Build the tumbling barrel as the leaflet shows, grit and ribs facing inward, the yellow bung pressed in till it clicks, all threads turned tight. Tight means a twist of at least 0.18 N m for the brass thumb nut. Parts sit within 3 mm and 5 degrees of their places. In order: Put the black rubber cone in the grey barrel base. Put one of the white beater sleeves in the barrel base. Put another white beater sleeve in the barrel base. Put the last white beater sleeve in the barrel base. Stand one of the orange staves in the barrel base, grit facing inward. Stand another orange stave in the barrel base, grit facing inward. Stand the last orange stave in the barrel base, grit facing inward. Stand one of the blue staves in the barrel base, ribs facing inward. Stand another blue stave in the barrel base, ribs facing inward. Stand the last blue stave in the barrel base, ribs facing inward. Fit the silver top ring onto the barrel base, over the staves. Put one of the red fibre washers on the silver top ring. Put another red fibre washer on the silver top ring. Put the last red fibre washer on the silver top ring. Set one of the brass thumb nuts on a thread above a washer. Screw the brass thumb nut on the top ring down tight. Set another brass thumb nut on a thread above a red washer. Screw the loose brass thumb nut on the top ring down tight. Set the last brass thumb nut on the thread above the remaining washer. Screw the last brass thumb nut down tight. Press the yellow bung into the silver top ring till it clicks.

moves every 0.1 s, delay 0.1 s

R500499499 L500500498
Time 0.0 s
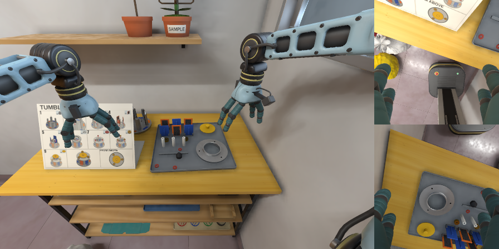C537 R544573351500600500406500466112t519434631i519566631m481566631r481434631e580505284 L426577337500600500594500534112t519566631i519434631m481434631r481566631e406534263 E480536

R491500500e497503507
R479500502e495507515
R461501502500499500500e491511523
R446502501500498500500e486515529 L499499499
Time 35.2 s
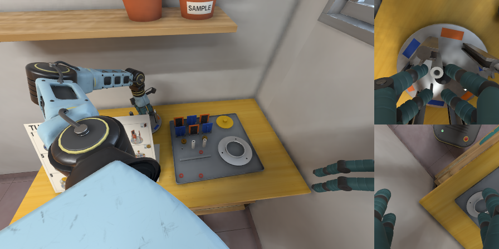C550 R582579267500600500415500553112t519434631i519566631m481566631r481434631e598514192 L441646389498600500567501425021t519518631i519481631m481486630r481515630e417556325 E549550

Lm500497501r500503501
hold
hold
L499487498
L500474498e492502491
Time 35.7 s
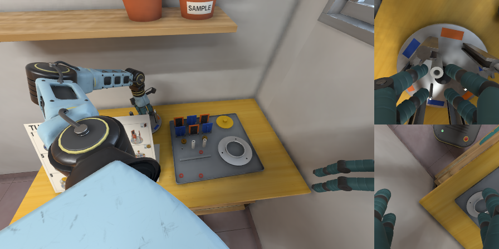C550 R582579267500600500415500553112t519434631i519566631m481566631r481434631e598514192 L441646389498600500567501425021t519518631i519481631m481482631r481518631e416556325 E549550

L504457495
L510447491
L525450480
L540460468
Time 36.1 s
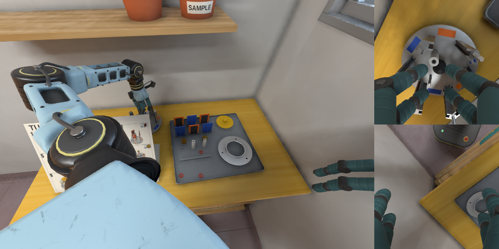C550 R582578267500600500415500553112t519434631i519566631m481566631r481434631e598514192 L444632387499600501567501425021t519518631i519481631m481482631r481518631e412556320 E549550

L552476458
L559489453e499500498
L562500451499501499500e504503504
L563506450
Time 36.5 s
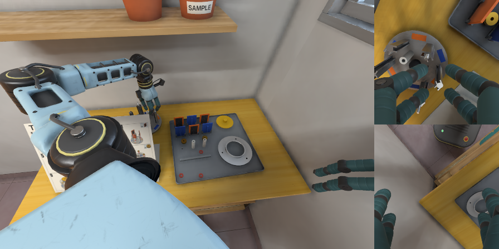C550 R582578267500600500415500553112t519434631i519566631m481566631r481434631e598514193 L460627375498600501566502425021t519518631i519481631m481482631r481518631e411556319 E549550

L564511449
L564514449
L563517449
L563518450
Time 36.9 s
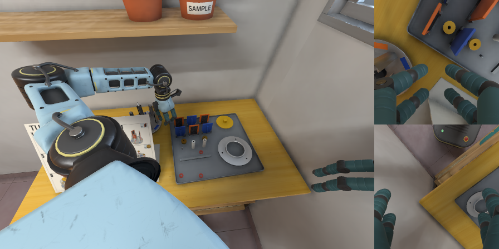C550 R582579267500600500415500553112t519434631i519566631m481566631r481434631e598514193 L479631361498600501566502425021t519518631i519481631m481482631r481518631e416556324 E549550

L561519451
L557520453
L548517460499500498500
L537514468
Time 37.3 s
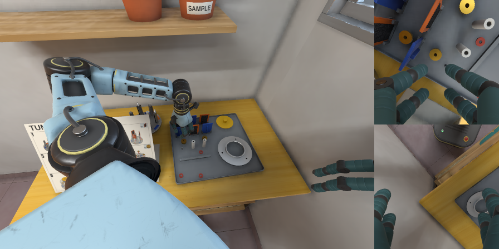C550 R582579267500600500415500553112t519434631i519566631m481566631r481434631e598514193 L497637347499600501566501425021t519518631i519481631m481482631r481518631e427556333 E549550

L524508479
hold
L505501494
hold
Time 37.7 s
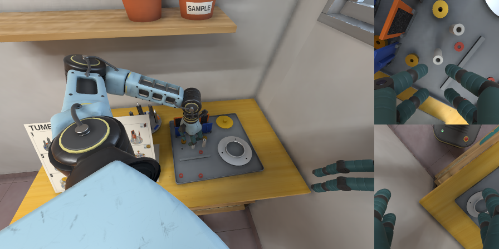C550 R582579267500600500415500553112t519434631i519566631m481566631r481434631e598514193 L503639342500600500566500425021t519518631i519481631m481482631r481518631e431557336 E549550

hold
hold
L500508499
L500515499
L499521499
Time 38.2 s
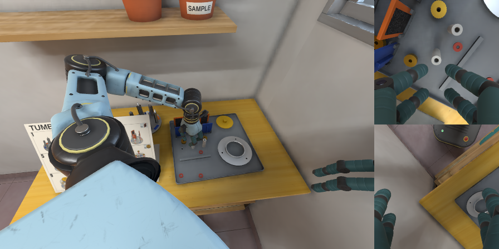C550 R582579267500600500415500553112t519434631i519566631m481566631r481434631e598514193 L503640342500600500566500425021t519518631i519481631m481482631r481518631e432557337 E549550

L499522499
L499520499
L500517499
L500511499
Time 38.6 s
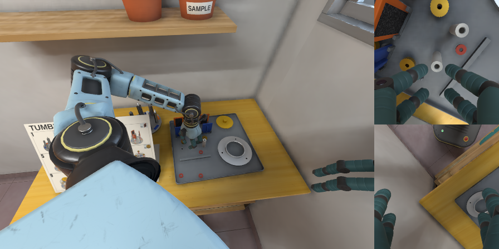C550 R582579267500600500415500553112t519434631i519566631m481566631r481434631e598514193 L503647342500600500566500425021t519518631i519481631m481482631r481518631e434559338 E549550

hold
hold
hold
hold
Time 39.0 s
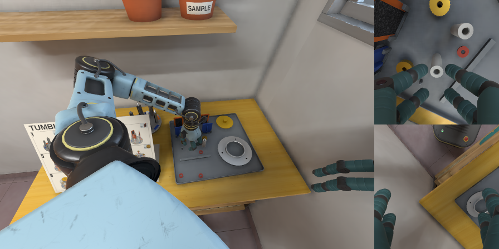C550 R582579267500600500415500553112t519434631i519566631m481566631r481434631e598514193 L503649342500600500566500425021t519518631i519481631m481482631r481518631e435559338 E549550

Lt500495500i500505500m500505500r500494500
hold
Lt500495500i500505500m500505500r500494500
Lt500499500i500501500m500501500r500498500
Lt500497499i500506498m500505498r500494498
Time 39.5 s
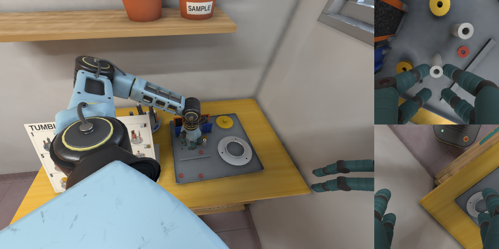C550 R582579267500600500415500553112t519434631i519566631m481566631r481434631e598514193 L503649342500600500566500425013t519514631i519485631m481487631r481513631e435559338 E549550

Lt500493497i500512495m500510496r500489495
L500497499t500491496i500515494m500513494r500487494
L500488499
L498476499500498500500t500491496i500515494m500508496r500492496
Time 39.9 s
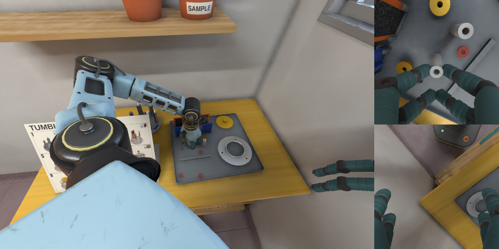C550 R582579267500600500415500553112t519434631i519566631m481566631r481434631e598514193 L503648342500600500566500425010t519513630i519486631m481493628r481505628e434559338 E549550

L492462503500487500500t500491497m500508497
L483452509500473500500
L470451518500460500500r500493497
L456455525500451500500
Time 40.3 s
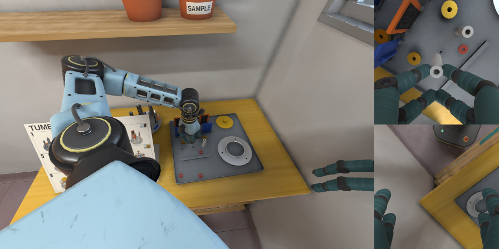C550 R582579267500600500415500553112t519434631i519566631m481566631r481434631e598514193 L499636345501600500580500440010t519513631i519487631m481494628r481505628e427556334 E549550

L446463532500447501500e458499465
L440470535500445501500e461503464
L437476538500445501500
L435481538500444501500
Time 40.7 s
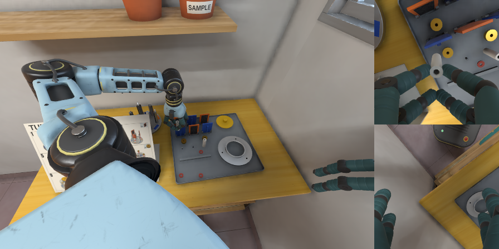C550 R582578267500600500415500553112t519434631i519566631m481566631r481434631e598514193 L483625355501600500600499491010t519513631i519487631m481494629r481506628e414556323 E549550

L434485539500444501500
L433487539500444501500e482503476
L433489540500444500500e486504480
L432491539500444501500e490504485
